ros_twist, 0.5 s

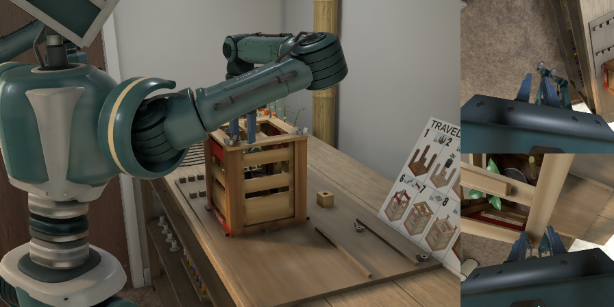R 383 -175 271, 0 -1 -100, -7 -100 1, 39. L 315 380 328, 0 -1 -100, 30 -96 0, 22. Base. Camera -556 -861 638, 75 58 -33, 60 -80 -4

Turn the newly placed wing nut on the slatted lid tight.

right_twist: {linear: {x: -0.066, y: -0.033, z: 0.000}, angular: {x: 0.01, y: 0.00, z: 0.04}}
right_gripper: {position: 0.039}
left_twist: {linear: {x: 0.000, y: 0.000, z: 0.000}, angular: {x: 0.00, y: 0.00, z: 0.00}}
left_gripper: {position: 0.022}
cmd_vel: {linear: {x: 0.000, y: 0.000}, angular: {z: 0.000}}
